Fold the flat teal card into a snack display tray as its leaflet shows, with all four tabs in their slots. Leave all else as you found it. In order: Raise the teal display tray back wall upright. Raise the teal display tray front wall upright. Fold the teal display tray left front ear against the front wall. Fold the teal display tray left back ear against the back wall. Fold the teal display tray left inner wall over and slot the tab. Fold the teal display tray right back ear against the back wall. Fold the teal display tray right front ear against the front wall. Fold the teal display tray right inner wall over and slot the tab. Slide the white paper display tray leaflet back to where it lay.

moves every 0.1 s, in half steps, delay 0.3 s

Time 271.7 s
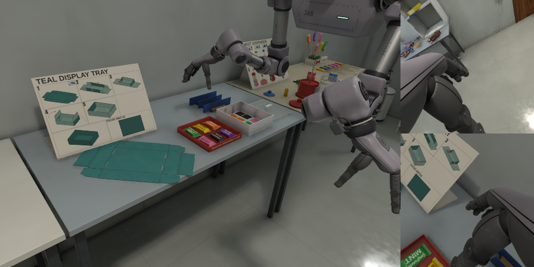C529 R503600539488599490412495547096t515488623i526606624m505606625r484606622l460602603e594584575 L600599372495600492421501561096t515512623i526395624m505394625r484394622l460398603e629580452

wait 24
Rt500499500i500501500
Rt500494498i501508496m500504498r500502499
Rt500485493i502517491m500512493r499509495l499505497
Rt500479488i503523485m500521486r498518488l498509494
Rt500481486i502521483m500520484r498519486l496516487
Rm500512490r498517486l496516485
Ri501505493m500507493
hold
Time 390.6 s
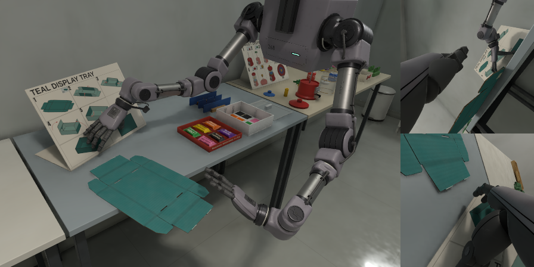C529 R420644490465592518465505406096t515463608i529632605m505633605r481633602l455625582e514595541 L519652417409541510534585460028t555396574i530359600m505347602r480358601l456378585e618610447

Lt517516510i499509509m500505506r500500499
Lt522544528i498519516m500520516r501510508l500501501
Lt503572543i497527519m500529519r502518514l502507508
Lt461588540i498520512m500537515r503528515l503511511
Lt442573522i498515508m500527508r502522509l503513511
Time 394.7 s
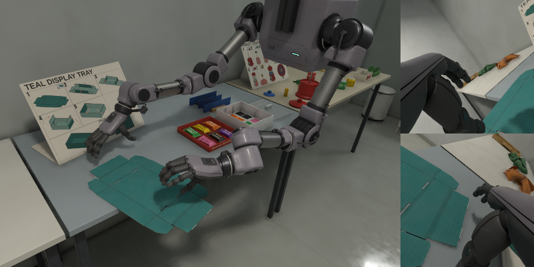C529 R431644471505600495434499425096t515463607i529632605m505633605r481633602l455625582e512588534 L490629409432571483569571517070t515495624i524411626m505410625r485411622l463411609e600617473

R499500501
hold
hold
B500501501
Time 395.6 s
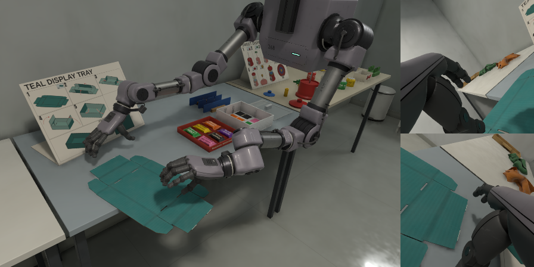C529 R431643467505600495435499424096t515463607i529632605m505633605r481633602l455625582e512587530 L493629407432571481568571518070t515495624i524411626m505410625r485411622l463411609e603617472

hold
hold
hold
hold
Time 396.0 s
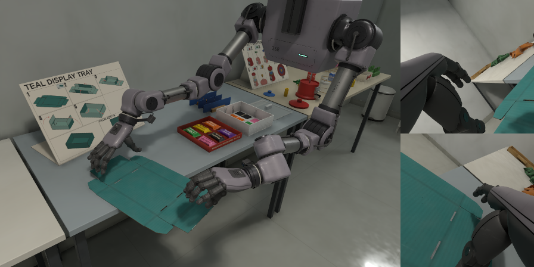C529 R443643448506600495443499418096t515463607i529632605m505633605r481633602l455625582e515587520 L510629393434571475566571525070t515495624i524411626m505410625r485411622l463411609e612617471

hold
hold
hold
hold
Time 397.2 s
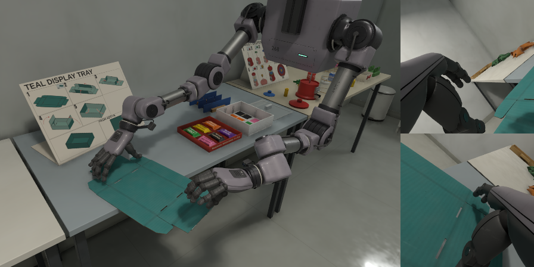C529 R442652449506600495443500418096t515463607i529632605m505633605r481633602l455625582e513583519 L509629395434571475566571524070t515495624i524411626m505410625r485411622l463411609e611617471

hold
Rm500499501
Rm500499502
R504512504
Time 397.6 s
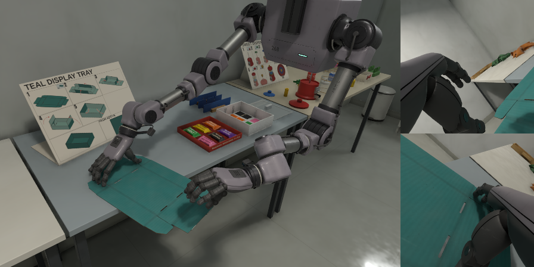C529 R441655449506600496443500418096t516462606i529632605m505634604r481633602l455625582e511579518 L508629394434571475566571524070t515495624i524411626m505410625r485411622l463411609e611617471

R505512523500504500500
R508510545500506500500
R513510562500508500500m500498502
R514510567500510500500t498501500m500497502
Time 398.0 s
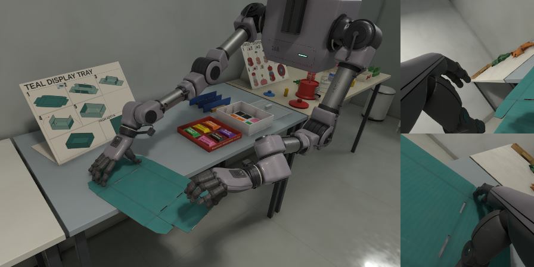C529 R441655450505600496442500419096t516462606i529632605m505635605r481633602l455625582e513583520 L508629394434571475566571524070t515495624i524411626m505410625r485411622l463411609e611617471

R516510563500510500500
R520510561499508499500
R526510558499510499500m500497502
R531510559500510500500m500497502
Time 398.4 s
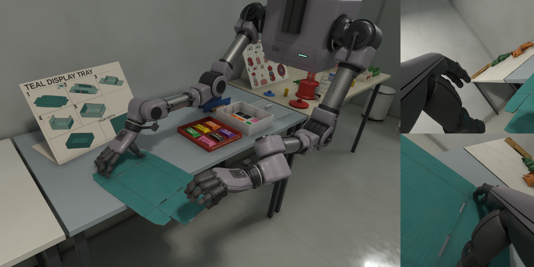C529 R443655462505600496437500423096t515462606i529632605m505635605r481633602l455625582e521599530 L508629394434571475566571524070t515495624i524411626m505410625r485411622l463411609e611617471

R537510553500510500500
R543510547500510500500m500497501
R547510543500512500500m500497501
R553510538499512499500m500497501
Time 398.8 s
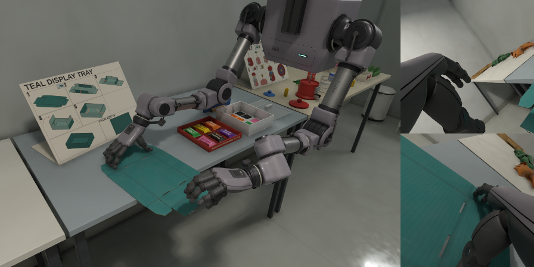C529 R448655473504600495431499428096t514462606i529632605m505634606r481633602l455625582e529608539 L508629394434571475566571524070t515495624i524411626m505410625r485411622l463411609e611617471

R559510532499510499500t501500500
R558510525500510500500
R541510516
Rt502500501
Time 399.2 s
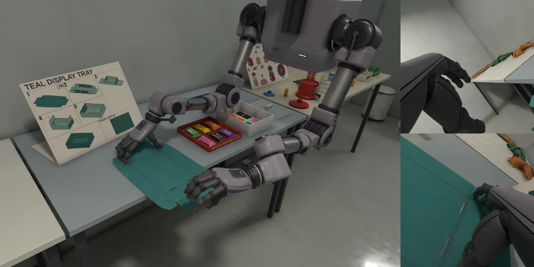C529 R458655480504600494425499433096t514462606i529632605m505633605r481633602l455625582e540615544 L508629394434571475566571524070t515495624i524411626m505410625r485411622l463411609e611617471

Rm500498501
R508510503499502499500
R508510503t502500500m500499501
hold
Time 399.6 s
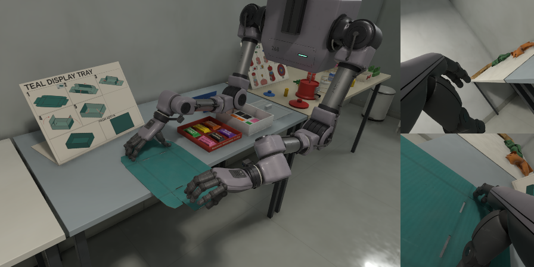C529 R462655482504600495424499435096t514462607i529632605m505633605r481633602l455625582e545616545 L508629394434571475566571524070t515495624i524411626m505410625r485411622l463411609e611617471

R508506503t503500500
R508478500497500500500m500499502 L501502496
R510444493494498500500 L500502494
R512436469484494501500t499500500m500501500 L499502493501498501500
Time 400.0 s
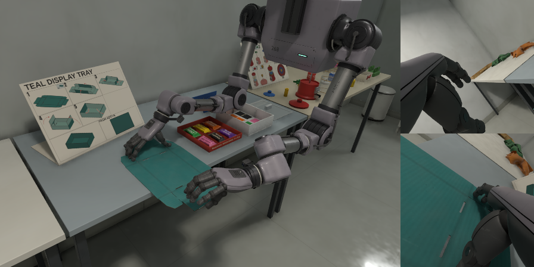C529 R462655482504600494424500435096t515462606i529632605m505633605r481633602l455625582e545616545 L508629394434571475566571524070t515495624i524411626m505410625r485411622l463411609e611617471

R515452449476490501500m500501499
R521468441469486499500 L500500500500500500500
R525476440466484499500
R524478441468486498500
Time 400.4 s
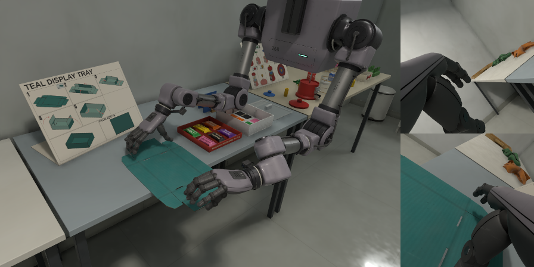C529 R465644476504599484427492433096t516462607i529632605m505633606r481633602l455625582e546615543 L508629393434571475566571525070t515495624i524411626m505410625r485411622l463411609e611616470

R521478438468484498500
R521478438466484499500
R521480438466484499500
R522480440466484499500
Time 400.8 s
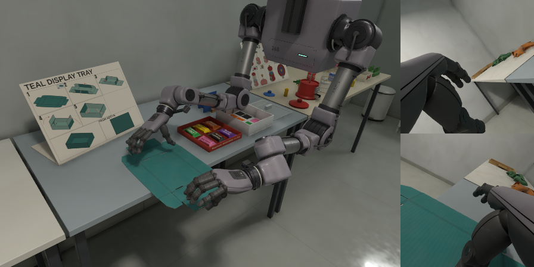C529 R470638462508592462435476428096t516462607i529632605m505633606r481633602l455625582e547615542 L508629393434571475566571525070t515495624i524411626m505410625r485411622l463411609e611616470

R520478440468486498500
R520478437466486499500
R520480440469486499500
R512488463480492500500
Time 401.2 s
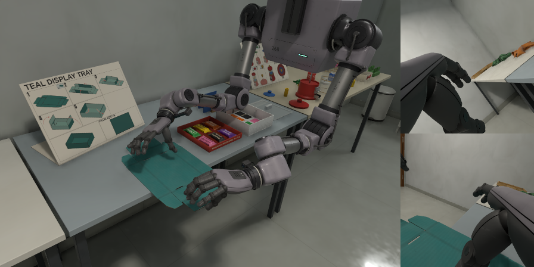C529 R475633448514580442443459429096t516462607i529632605m505633606r481633602l455625582e546614540 L508629394434571475566571525070t515495624i524411626m505410625r485411622l463411609e611616470

R504494487
hold
R501502501
hold
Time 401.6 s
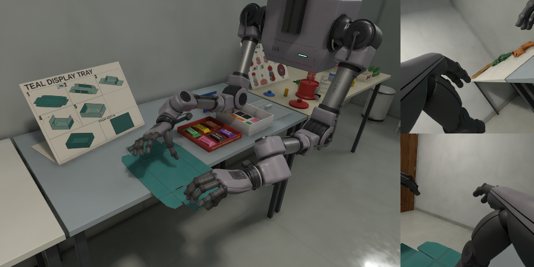C529 R478630439518571432447448433096t516462607i529632605m505633606r481633602l455625582e544613538 L508629393434571475566571525070t515495624i524411626m505410625r485411622l463411609e611616470

hold
R500502500
R501502499
hold
hold
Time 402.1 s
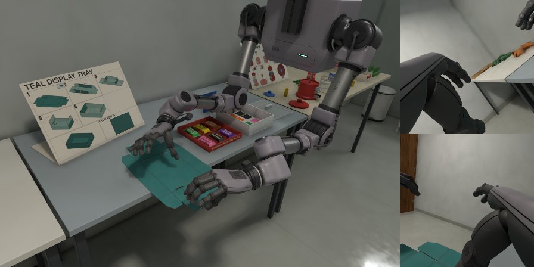C529 R478630439518571432447448433096t516462607i529632605m505633606r481633602l455625582e544613538 L508629393434571475566571525070t515495624i524411626m505410625r485411622l463411609e611616470

hold
B501498496
B502493483
B504487470
R494500506 B505485465
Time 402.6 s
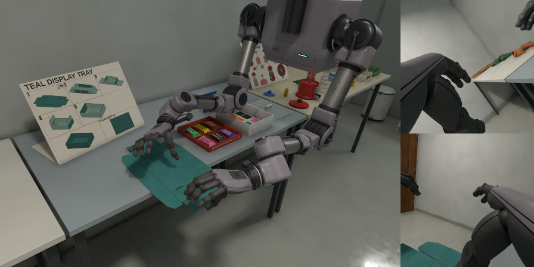C529 R478630439518571432447448433096t516462607i529632605m505633606r481633602l455625582e544613539 L508629394434571475566571525070t515495624i524411626m505410625r485411622l463411609e610616470

B504489474
hold
hold
hold
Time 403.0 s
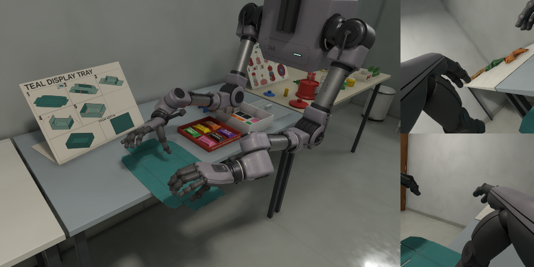C529 R465630453512571430442448437096t516462607i529632605m505633606r481633602l455625582e540613547 L491629405432571481568571520070t515495624i524411626m505410625r485411622l463411609e599616473

hold
hold
hold
hold
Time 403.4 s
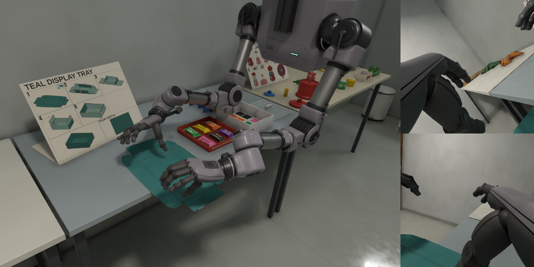C529 R465630453512571430441448438096t516462607i529632605m505633606r481633602l455625582e540613547 L491629405432571481568571519070t515495624i524411626m505410625r485411622l463411609e600616473

hold
hold
R505530485501498496500 L491504505503500486500
R512560469502498490500 L487508510509500472500
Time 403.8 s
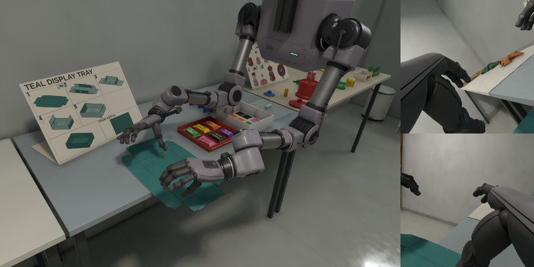C529 R465630453512571430441448438096t516462607i529632605m505633606r481633602l455625582e540613547 L491629406432571481568571519070t515495624i524411626m505410625r485411622l463411609e600616473

R509558472 L483506511512498466500
R503544483501500499500 L483508511511498465500
R501532496501500499500 L483510511511498465500
R500522500 L484510510509498466500
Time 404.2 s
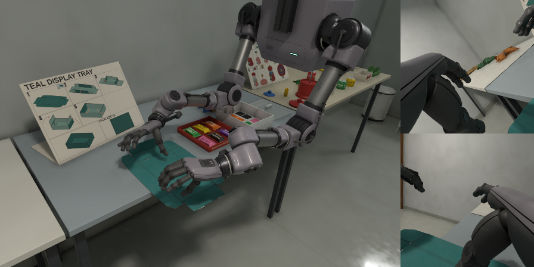C529 R466638449516571431440451437096t516462607i529632605m505633606r481633602l455625582e538612545 L489631407442580484577560522070t515495624i524411626m505410625r485411622l463411609e593614474

R500518500 L483508511511498465500
R500520500 L484510512511498465500
R503520500t497500500 L486510511509498466500
Rt494501501 L486512511511498465500
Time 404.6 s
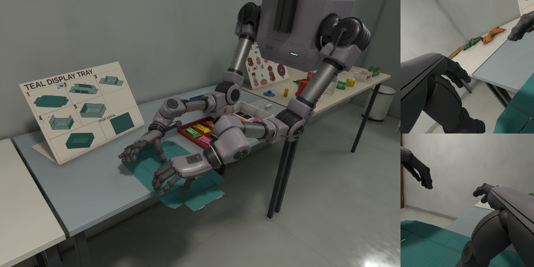C529 R466644448516571431439452436096t517462606i529632605m505633606r481633602l455625582e537611544 L486634410465593490589536527070t515495624i524411626m505410625r485411622l463411609e582609474

Rt492501501 L484512510511498465500
L486514511511498465500
Rt490501501 L486516514511498465500
Rt490501500 L486520514509500466500
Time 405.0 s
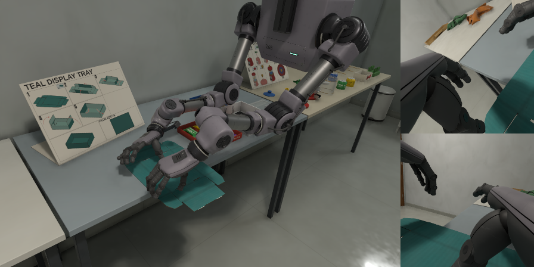C529 R465645448517572433439454435096t521461606i529632605m505633606r481633602l455625582e536611544 L483636412490599498595510530070t515495624i524411626m505410625r485411622l463411609e571600471

Rt489502500 L486530514511500468500
Rt489502500 L488540517509498469500
Rt488502500 L494550520506498477500
L500558520502500487500
